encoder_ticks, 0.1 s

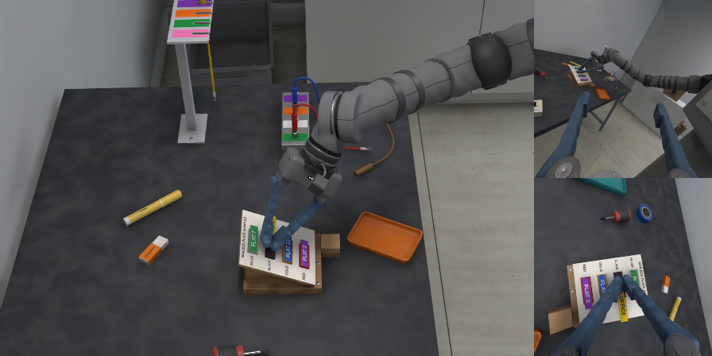R joints 54 22 -47 70 67 -74 145, 768 -134 82, 55 29 -78, 83 -13 54, 0. L joints -19 40 29 130 -81 83 -61, 359 234 267, 32 -94 -11, -89 -34 32, 124. Camera 845 865 1242, -5 -70 -71, -99 13 -5
2667,2299,1518,2849,2814,1208,3695,0,1834,2505,2383,3530,1122,2989,1351,124

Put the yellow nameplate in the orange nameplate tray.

2665,2306,1521,2851,2819,1207,3689,0,1834,2505,2383,3530,1121,2989,1351,124
